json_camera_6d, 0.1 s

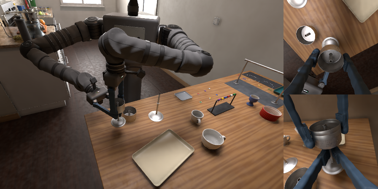R -108 89 631, 73 61 -32, -64 42 -65, 5. L -102 43 594, -6 81 58, -26 55 -79, 58. Camera 553, 6 -81 -58
{"right": {"position": [-0.108, 0.089, 0.631], "rotation": [0.255, -0.677, -0.690, -0.638, 0.419, -0.646], "gripper": 0.005}, "left": {"position": [-0.102, 0.043, 0.594], "rotation": [0.965, 0.198, -0.173, -0.256, 0.550, -0.795], "gripper": 0.058}}

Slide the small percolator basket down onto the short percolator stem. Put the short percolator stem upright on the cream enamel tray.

{"right": {"position": [-0.108, 0.089, 0.631], "rotation": [0.256, -0.676, -0.691, -0.638, 0.418, -0.646], "gripper": 0.000}, "left": {"position": [-0.102, 0.049, 0.598], "rotation": [0.965, 0.198, -0.174, -0.256, 0.549, -0.795], "gripper": 0.052}}
